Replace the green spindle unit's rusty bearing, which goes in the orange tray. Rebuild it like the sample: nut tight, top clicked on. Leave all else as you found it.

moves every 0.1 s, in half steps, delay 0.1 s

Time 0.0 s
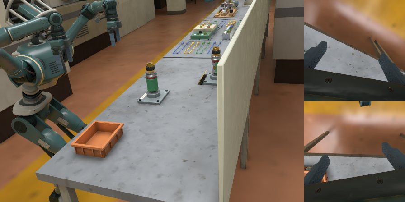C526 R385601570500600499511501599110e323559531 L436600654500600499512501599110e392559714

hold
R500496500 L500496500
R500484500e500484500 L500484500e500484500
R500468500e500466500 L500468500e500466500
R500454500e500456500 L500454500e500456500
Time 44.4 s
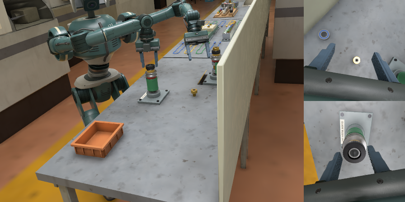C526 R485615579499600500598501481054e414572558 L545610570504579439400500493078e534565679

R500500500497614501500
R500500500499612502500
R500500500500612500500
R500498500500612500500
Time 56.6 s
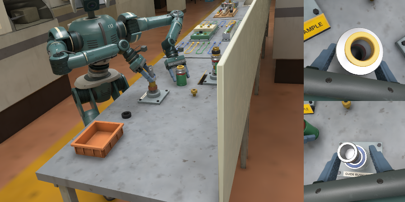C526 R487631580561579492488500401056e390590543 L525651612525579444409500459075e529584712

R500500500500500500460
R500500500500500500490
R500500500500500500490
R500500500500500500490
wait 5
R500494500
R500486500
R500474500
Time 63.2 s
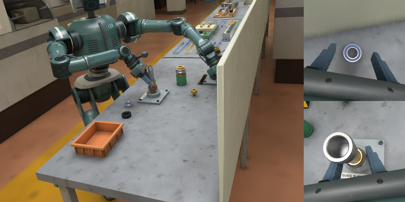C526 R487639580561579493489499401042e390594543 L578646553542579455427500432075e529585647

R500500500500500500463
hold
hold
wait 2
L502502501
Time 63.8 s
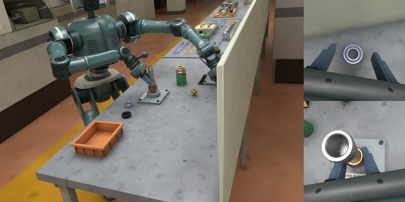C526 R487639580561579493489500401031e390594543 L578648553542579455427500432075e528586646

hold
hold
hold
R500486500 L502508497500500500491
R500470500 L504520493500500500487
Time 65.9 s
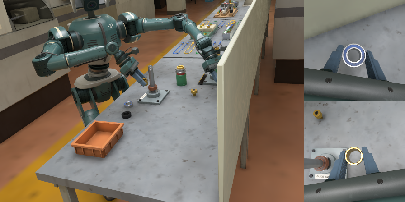C526 R479627549561579490483500401031e372590539 L569637557532579447414500449046e533580658

R489596466500504500500 L437430533501540503500
R492592477500504500500 L434430536502540501500
R493576487e499532506 L431428537500538500500
R498554496e502518504 L436432535500532500500
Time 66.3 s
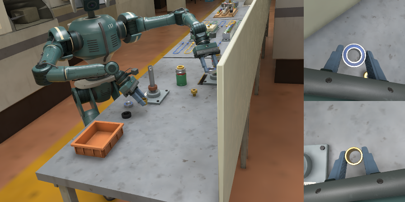C526 R477647541560579488480500402031e369600540 L556622564515579440403500476046e535576671

R500534500 L450448527500522500500
R500522500500500500517 L467468518502512501500
L484486507501506503500
hold
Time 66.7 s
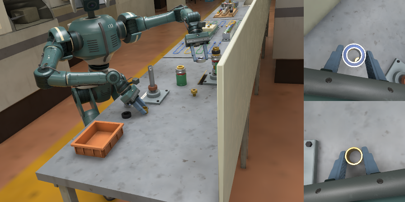C526 R477656541560579487480500402036e369603541 L546611570505579439400500492046e536573679

L500500500
hold
hold
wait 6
R501490503
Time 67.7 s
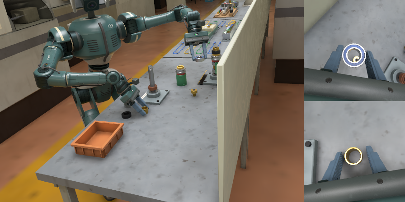C526 R477656540560579487480500402048e369603541 L545610570504579439400499493046e536573679

R501474503500500500519
R502442501500496500500
R502420504500492500500
R505402512500484500500
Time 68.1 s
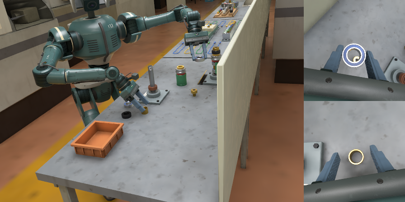C526 R477647541560579489482500402067e369600540 L545611570504579439400499493046e536573679

R507400525500476500500
R511400538500470500500
R514404552503466499500e517454498
R517412563503464499500
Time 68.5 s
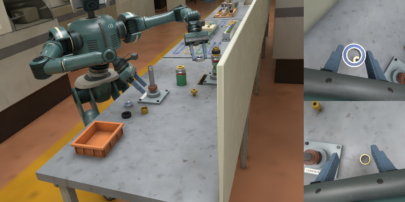C526 R478627547561579500500499400067e370591539 L545611570504579439400499493046e536573679

R520422574500464500500
R522436586500466500500
R524450596500468500500
R523470601500472500500
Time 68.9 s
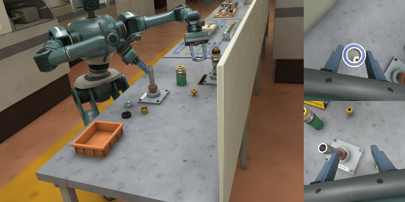C526 R482611564559579515525500403067e376583539 L545611570504579439400499493046e536573679

R525490597503476499494
R517530563502486501500
R508566527500494500500
R501584507 L500500500
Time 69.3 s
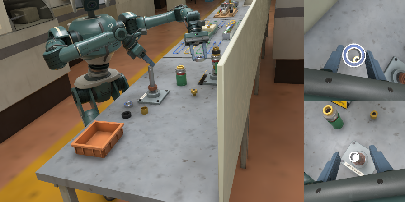C526 R487613580556579524539500408061e386583542 L545611571504579439400499493046e536573679

R498588499
R498590499
R498586499
R498578499
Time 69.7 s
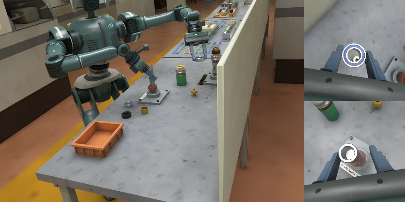C526 R486632581556579524539500408061e385592542 L545611571504579439400499493046e536573679

R500564500
R500544500e501514503
R500528500
R498510499
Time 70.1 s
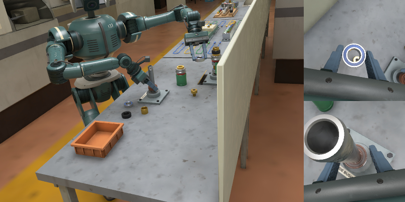C526 R487644581557579524539500408061e384599543 L545611571504579439400499493046e536573679

hold
R500500500
R500500500500500500460
R500500500500500500460
R500500500500500500460
hold
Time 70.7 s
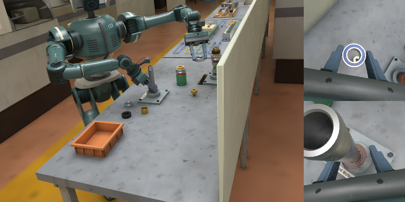C526 R486645581557579524539500408061e384599542 L545611571504579439400499493046e536573679

R500500500500500500460
R500500500500500500460
R500500500500500500490
R500500500500500500490
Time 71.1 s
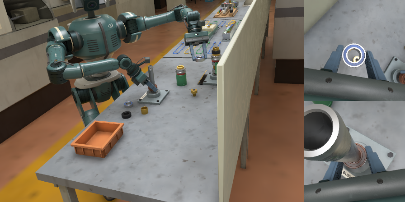C526 R486645581557579524539500408046e384600543 L545611571504579439400499493046e536573679

R500500500500500500490
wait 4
R500496500500504500500
R501494498500510500500
R501488498498522499500
R502482497498532499500
R502478497498538499500
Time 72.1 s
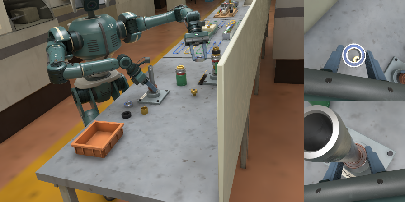C526 R486645580558579520533500406046e384599542 L545611570504579439400499493046e536573679

R502476497499538497500
R502476497500540496500
R501476498500540496500
R501476498500540496500
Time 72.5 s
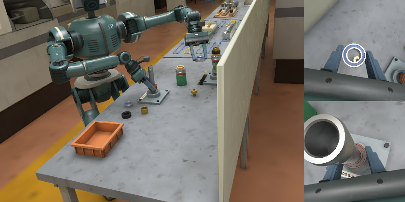C526 R486644580560580503506500400046e387599543 L545611570504579439400499493046e536573679

R501478498500540496500
R499478497499540497500
R499480497498538496500
R499480497498540496500
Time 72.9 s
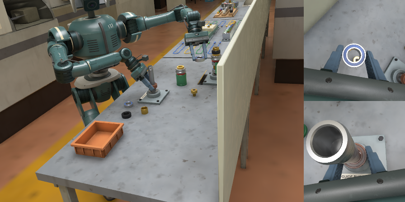C526 R486642579559580487478500403046e392600545 L545611570504579439400499493046e536573679

R498480499499540497500
R498482499499538497500
R498482499498534496500 L499498502498500499500
R498484499498526496500
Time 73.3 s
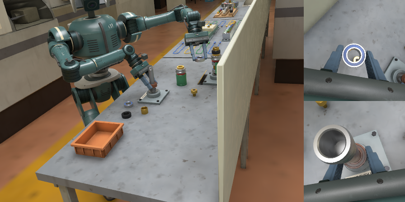C526 R486641579553580471452500412046e398601548 L545611570504579439400499493046e536573679

R497484501498516499500
R499486502498508499500
hold
hold
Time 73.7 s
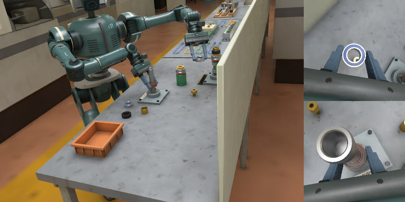C526 R486641579549580464441500419046e402601550 L545611570504579438400500493046e536573679

hold
R499486502499496497500
R499486502499492497500
R499484502499482497500
R501484503498474499500
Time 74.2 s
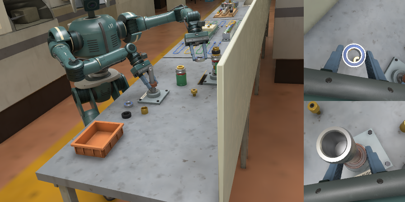C526 R486641579549580465442500418046e401601550 L545611570504579438400500493046e536573679

R501482503498468499500
R501482503499464497500e466480479
R502482501499464497500
R500496500500466500500
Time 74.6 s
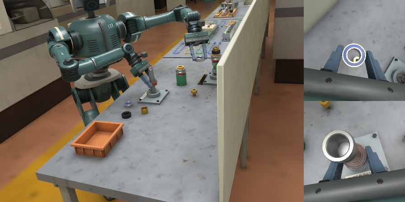C526 R487638579557579476461500408046e396599547 L545610570504579438400500493046e536573679

R500502500500468500500
R500502500500470500500
R500502500500478500500
R500504500502488501500
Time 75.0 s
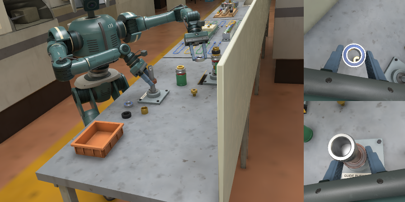C526 R487637580561578490484500401046e390597544 L545611571504579438400500493046e536573679

R500504500501494503500
hold
hold
R500492500
